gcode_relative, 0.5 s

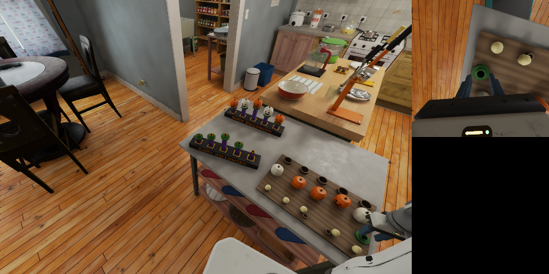R 432 -284 56, 0 0 -100, -7 100 0, 39. Base. Camera -4 187 745, 63 33 -71, 46 -89 0

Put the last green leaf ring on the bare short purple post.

G91 G1 X-0.5 Y0.8 Z-10.8
